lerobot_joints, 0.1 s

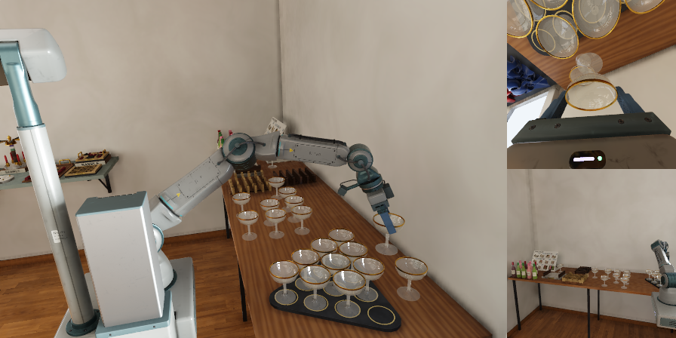R joints 74 54 -47 57 37 57 1, -29 -737 234, -16 -39 -91, 91 -41 1, 88. Torso joints 510. Base. Camera -855 -195 729, 94 -15 -31, -18 -98 -6
{"j1.pos": 74.3, "j2.pos": 54.3, "j3.pos": -46.7, "j4.pos": 57.4, "j5.pos": 36.9, "j6.pos": 56.5, "j7.pos": 1.3, "grip.pos": 80, "t1.pos": 510.0, "forward.pos": 0.0, "left.pos": 0.0, "turn_left.pos": 0.0}

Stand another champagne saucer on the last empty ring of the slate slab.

{"j1.pos": 73.9, "j2.pos": 52.4, "j3.pos": -51.4, "j4.pos": 62.6, "j5.pos": 37.2, "j6.pos": 56.1, "j7.pos": 4.5, "grip.pos": 73, "t1.pos": 509.6, "forward.pos": 0.0, "left.pos": 0.0, "turn_left.pos": 0.0}
